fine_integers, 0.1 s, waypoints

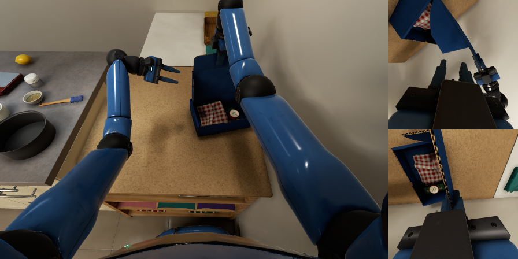R 779 -146 314, 17 2 -99, 97 16 17, 6. L 704 45 296, 14 -88 -45, 66 -26 70, 32. Base. Head -3 54. Camera 103 -4 752, 58 -3 -81, -5 -100 0
77871,-14638,31394,19491,23055,1938,631,70424,4470,29603,18866,8197,-3104,3175,0,0,0,-490,9502

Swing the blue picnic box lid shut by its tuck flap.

78009,-14660,31405,19447,23047,2119,0,71167,4790,30598,17433,9410,-4833,3475,6,-80,-1,-510,9441
